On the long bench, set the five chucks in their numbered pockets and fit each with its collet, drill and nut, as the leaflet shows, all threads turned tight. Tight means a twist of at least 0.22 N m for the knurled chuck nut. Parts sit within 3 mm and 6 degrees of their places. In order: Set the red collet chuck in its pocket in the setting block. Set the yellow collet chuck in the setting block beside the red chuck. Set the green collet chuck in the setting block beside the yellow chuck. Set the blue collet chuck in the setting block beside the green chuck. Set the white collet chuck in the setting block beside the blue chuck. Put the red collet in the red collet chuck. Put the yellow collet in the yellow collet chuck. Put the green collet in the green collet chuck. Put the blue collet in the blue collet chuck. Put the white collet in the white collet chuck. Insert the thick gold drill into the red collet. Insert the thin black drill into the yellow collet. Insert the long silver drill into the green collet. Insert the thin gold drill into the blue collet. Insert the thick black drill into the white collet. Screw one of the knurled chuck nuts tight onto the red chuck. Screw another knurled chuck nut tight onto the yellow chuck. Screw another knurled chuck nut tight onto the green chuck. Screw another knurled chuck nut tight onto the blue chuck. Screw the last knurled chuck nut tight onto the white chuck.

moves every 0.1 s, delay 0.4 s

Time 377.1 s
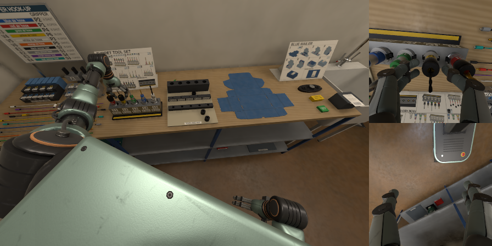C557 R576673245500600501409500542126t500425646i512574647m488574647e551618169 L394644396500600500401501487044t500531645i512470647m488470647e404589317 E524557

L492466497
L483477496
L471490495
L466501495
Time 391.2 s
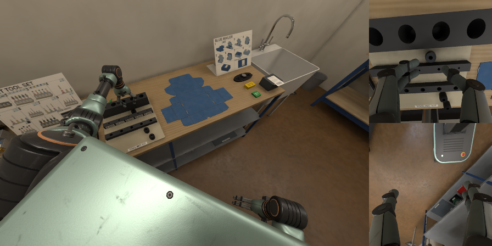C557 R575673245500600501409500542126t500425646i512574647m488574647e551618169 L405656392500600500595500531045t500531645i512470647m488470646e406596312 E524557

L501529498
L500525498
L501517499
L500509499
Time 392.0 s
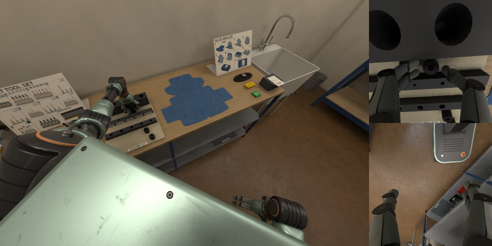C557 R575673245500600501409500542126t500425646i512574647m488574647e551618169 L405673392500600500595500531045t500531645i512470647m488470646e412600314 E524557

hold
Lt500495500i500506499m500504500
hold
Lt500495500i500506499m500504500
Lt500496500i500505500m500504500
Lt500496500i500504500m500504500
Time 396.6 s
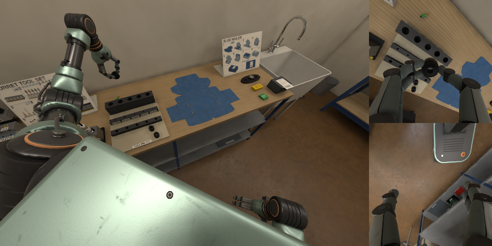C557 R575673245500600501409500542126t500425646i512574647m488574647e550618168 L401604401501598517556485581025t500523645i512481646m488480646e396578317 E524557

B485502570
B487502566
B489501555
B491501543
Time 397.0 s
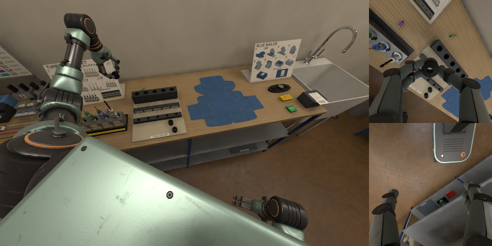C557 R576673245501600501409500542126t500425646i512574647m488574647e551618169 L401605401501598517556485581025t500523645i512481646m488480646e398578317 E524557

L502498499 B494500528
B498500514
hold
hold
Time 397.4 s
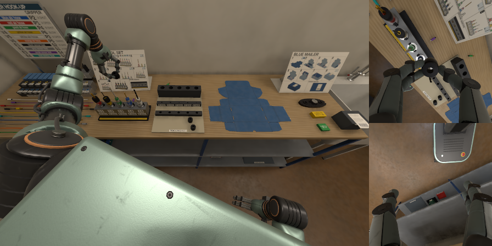C557 R576673246501600501409500542126t500425646i512574647m488574647e552618170 L402605401501598518556485581025t500523645i512481646m488480646e398578318 E524557

hold
hold
hold
hold
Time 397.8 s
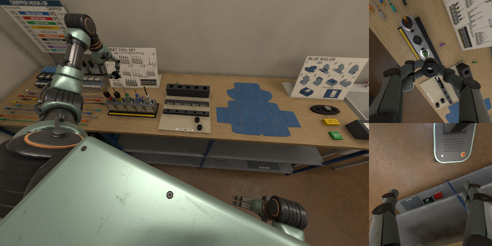C557 R576673246500600501409500542126t500425646i512574647m488574647e551618170 L402604401501598518556485581025t500523645i512481646m488480646e398578318 E524557

hold
hold
L501503499
L501508499
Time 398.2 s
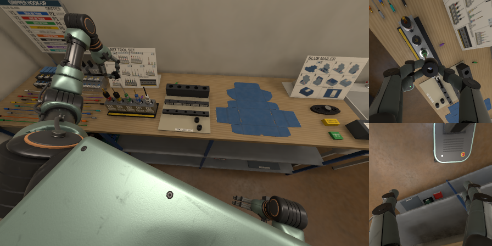C557 R575673245500600501409500542126t500425646i512574647m488574647e551618169 L401605401501598517556485581025t500523645i512481646m488480646e397578318 E524557

L501512498
L502514498
L502512498
L502507499
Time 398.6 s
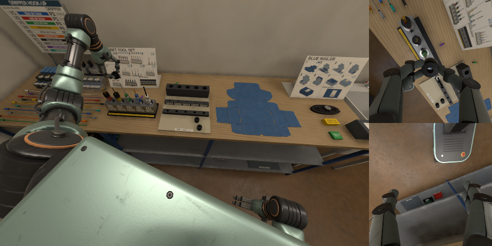C557 R575673245500600501409500542126t500425646i512574647m488574647e551618169 L401605401501598517556485581025t500523645i512481646m488480646e397579318 E524557

hold
L501500498
hold
L500498498
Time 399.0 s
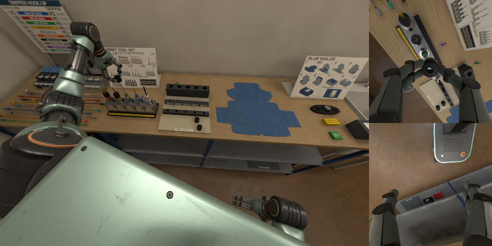C557 R576673245500600501409500542126t500425646i512574647m488574647e551618169 L402611401501598517556485581025t500523645i512481646m488480646e397581316 E524557

hold
hold
hold
L500505498497500500500
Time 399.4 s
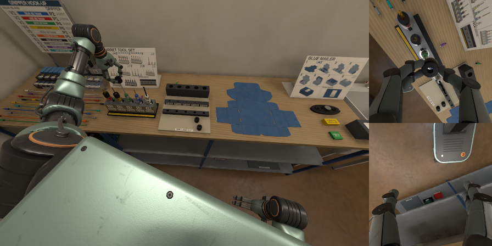C557 R576673245500600501409500542126t500425646i512574647m488574647e551618169 L402612401501598517556485581025t500523645i512481646m488480646e397581316 E524557

L500514499494500500500t500478491i500520492m500519493
L500528500490500500500
L501538500489500501500
L502543499491500501500
L501540498495500501500
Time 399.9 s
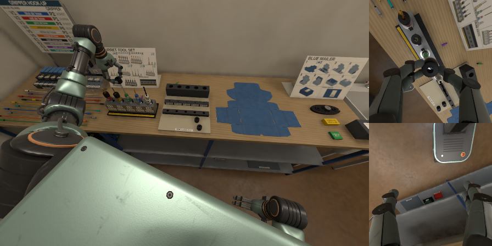C557 R576673246500600501409500542126t500425646i512574647m488574647e551618169 L402614401501599515556487582025t500523645i512481646m488480646e398581317 E524557

L500533497
L500526497
L500516498
L501510499
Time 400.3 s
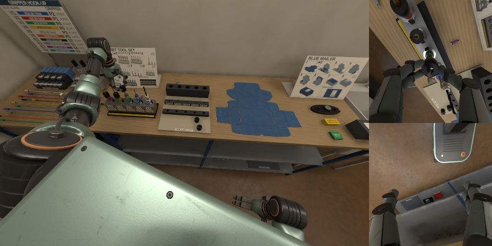C557 R575673245500600501409500542126t500425646i512574647m488574647e551618169 L402631401501600501557499582025t500523645i512481646m488480646e408585322 E524557

L501504499
L501500499
hold
hold
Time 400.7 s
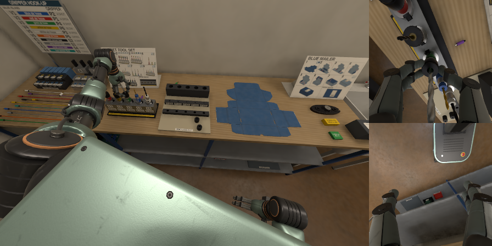C557 R575673245500600501409500542126t500425646i512574647m488574647e551618169 L402641401500600500557500582025t500523645i512481646m488480646e410588322 E524557

hold
L501498499500523500500
L501498499500546500500
L501498499501557500500
L501498499501556500500
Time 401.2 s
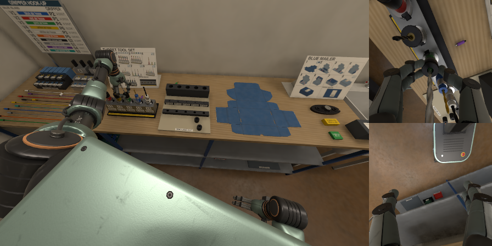C557 R575673245500600501409500542126t500425646i512574647m488574647e551618169 L402642401500600500557500582025t500523645i512481646m488480646e411588322 E524557

L501498499500557500500
L501498499500558500500
L501498499500557500500
L502498499500557500500
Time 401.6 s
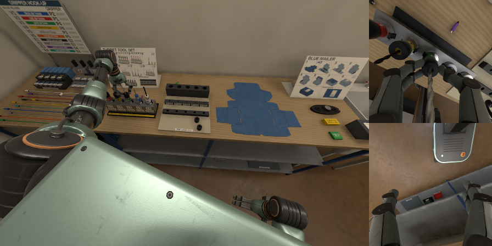C557 R575673245500600501409500542126t500425646i512574647m488574647e551618169 L402642401500600500594500534025t500523645i512481646m488480646e411588322 E524557

L502498499500558500500
L502498499500558499500
L502498498500559499500
L502498498501557500500
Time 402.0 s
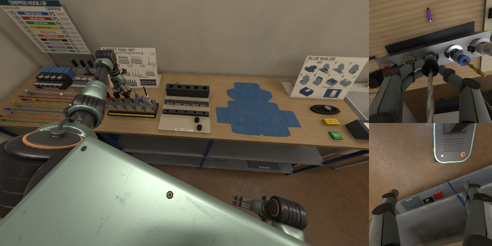C557 R575673245500600501409500542126t500425646i512574647m488574647e551618169 L402642401500600500589500454025t500523645i512481646m488480646e411588322 E524557

L501498498501558500500
L501498498500557500500
L501498498500557500500
L501498498500557500500
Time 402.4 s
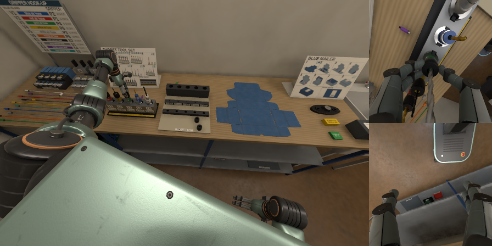C557 R576673245500600501409500542126t500425646i512574647m488574647e551618169 L402642401500600500525500403025t500523645i512481646m488480646e411588322 E524557

L501498498500557500500
L501498498500557500500
L501498498501557500500
L501498498501558500500
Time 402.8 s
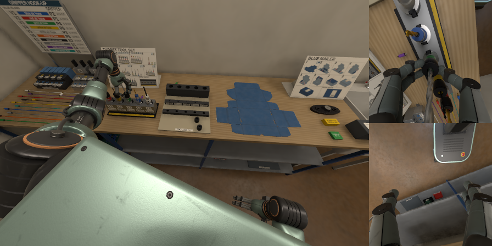C557 R576673245500600501409500542126t500425646i512574647m488574647e551618169 L402642401500600500446500416025t500523645i512481646m488480646e411588322 E524557

L500498498500558500500
L500498498500557500500
L500498498500557500500
L500498498501558500500
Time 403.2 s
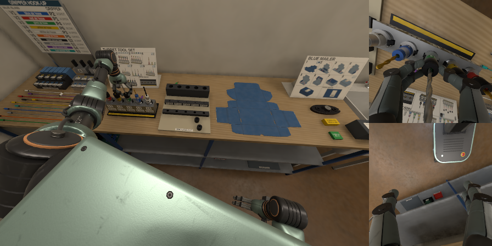C557 R576673245500600501409500542126t500425646i512574647m488574647e551618169 L402642401500600500401501483025t500523645i512481646m488480646e411589321 E524557

L500498498501558500500
L500498498501554500500
L500498498500535501500
hold
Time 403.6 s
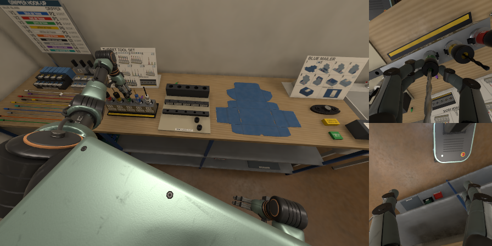C557 R576673245500600501409500542126t500425646i512574647m488574647e551618169 L402642401501600500420501561025t500523645i512481646m488480646e411588321 E524557

L501498498500502500500
hold
hold
Lt500483494i500515494m500514495
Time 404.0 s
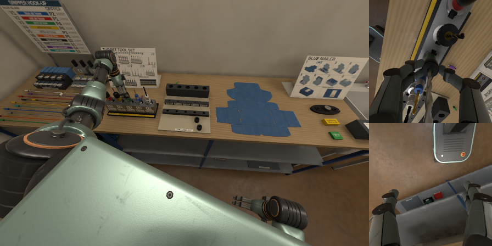C557 R576673245500600501409500542126t500425646i512574647m488574647e551618169 L402642401500600500471500596025t500523645i512481646m488480646e410588321 E524557

Lt500494499i500505499m500505499
Lt500501500i500499500m500499500
L500498498500496500500t500502500i500498500m500498500
L501499498500477500500t500502499i500497500m500497500
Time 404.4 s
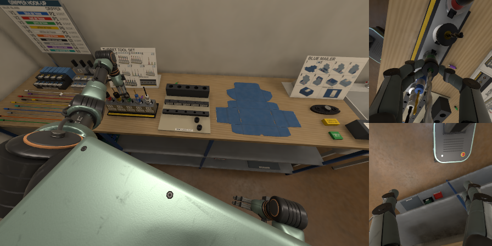C557 R575673245500600501409500542126t500425646i512574647m488574647e551618169 L402642401501600500471500596025t500523645i512481646m488480646e411588321 E524557

L501499499500456500500t500502499i500497500m500497500
L501499499500445500500
L501498499500444500500i500497500m500497500
L501498498500443500500t500500501i500496500
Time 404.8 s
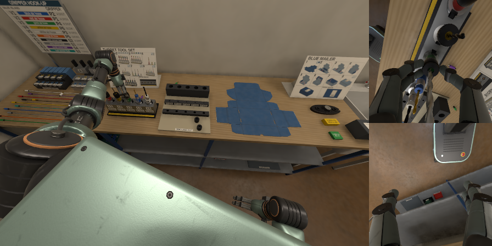C557 R575673245500600501409500542126t500425646i512574647m488574647e551618169 L402642401501600500466500594031t500526645i512479646m488478646e410588322 E524557

L501498498500442500500t500500501m500498500
L501498499500443500500m500498500
L501498499500442500500
L501499499500442500500t500501500
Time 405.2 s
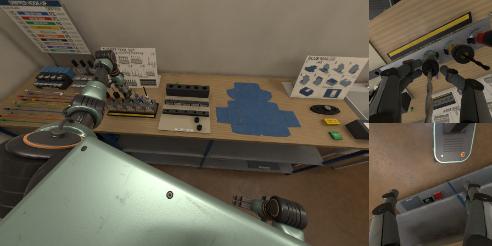C557 R575673245500600501409500542126t500425646i512574647m488574647e551618169 L402642401501600500410500543035t500528644i512476646m488475646e410588322 E524557

L501499499500442500500
L501498499500443500500
L501498499500442500500
L501498498500443500500
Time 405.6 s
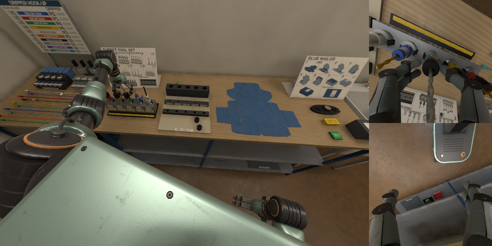C557 R575673245500600501409500542126t500425646i512574647m488574647e551618169 L402642401500600500408500462038t500528645i512473646m488473646e410589322 E524557

L501499499500443500500
L500498499500443500500
L500498499500442500500
L500498499500441500500
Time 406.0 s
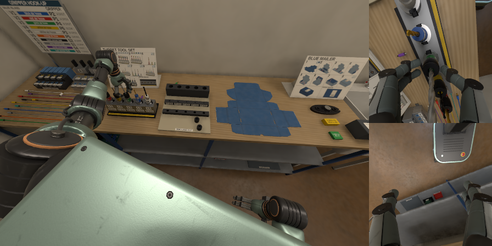C557 R575673245500600501409500542126t500425646i512574647m488574647e551618169 L402642401500600500466500406039t500529645i512473646m488473646e411589322 E524557

L500499499500443500500
L500499499500443500500
L500499498500444500500
L501498498500442500500
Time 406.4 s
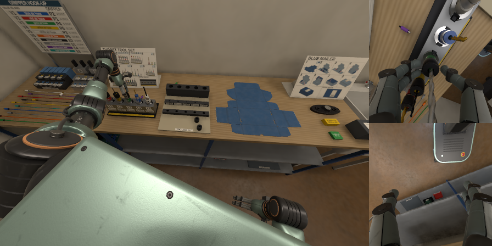C557 R575673245500600501409500542126t500425646i512574647m488574647e551618169 L402642401500600500546500411039t500529645i512473646m488473646e411588322 E524557

L500498498500442500500
L500498499500442500500
L500499499500442500500
L500499498500443500500
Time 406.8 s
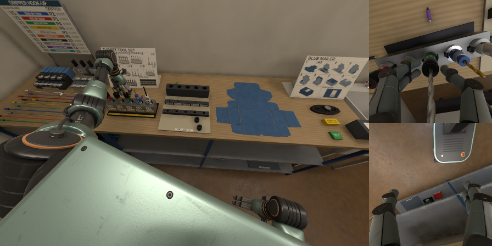C557 R575673245500600501409500542126t500425646i512574647m488574647e551618169 L402642401500600500597500474039t500529645i512473646m488473646e411588322 E524557

L500499498500447501500
L500498498500466501500
L501498498500487500500
hold
